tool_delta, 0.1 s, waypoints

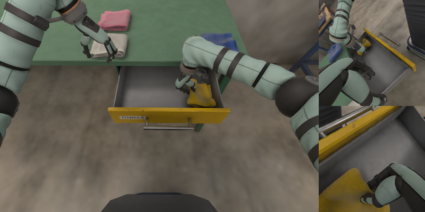R 126 517 379, 55 83 0, -83 55 0, 6, tips 12 22 105, 18 40 105, 4 41 105. L -186 330 376, -26 97 0, -97 -26 0, 45, tips 13 -11 104, 18 -69 106, 3 -69 105. Base. Head 0 45. Camera 1253, 0 86 52, 100 0 0

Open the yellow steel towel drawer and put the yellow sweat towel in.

R500502500500500500494t505537484i497481490m501489493 L500499500500500499499t500500500i500500500m500501500 B499500500 E500501
